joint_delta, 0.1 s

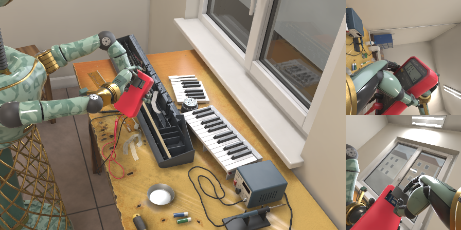R joints 117 6 66 64 39 -29 -88, 449 165 360, 3 79 -61, 23 59 77, 12, tips 15 24 90, 14 58 92, 5 38 53. L joints 121 41 4 93 -88 93 144, 446 189 308, -8 -76 65, -97 20 11, 76, tips 12 2 105, 17 -87 103, 2 -86 106. Torso joints 623. Camera 962 -757 1068, -29 73 -62, 90 42 8

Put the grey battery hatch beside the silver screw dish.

R504508485479492469517488t501506498i501494498m500500500 L537520470554540455465485t501468500i500517503m502523499
